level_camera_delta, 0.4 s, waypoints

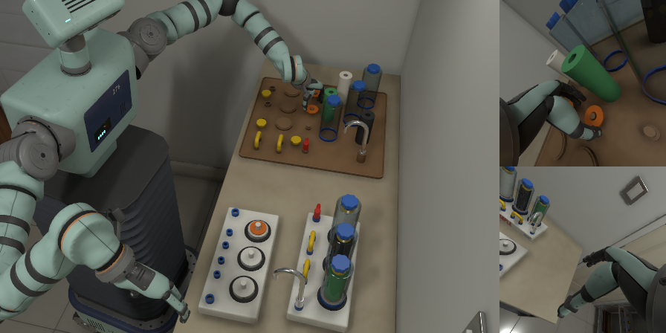R -159 779 386, 0 100 0, 92 0 -38, 81, tips 13 -10 103, 18 89 104, 3 90 105. L 206 1047 1225, 0 100 0, -79 0 -61, 54, tips 13 -6 104, 18 -72 106, 3 -73 105. Base. Camera 1906, 0 74 67, 100 0 0

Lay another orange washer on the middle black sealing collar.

R500500500500500500500 L500521500500500500499t500500500i500500500m500500500 B500500500
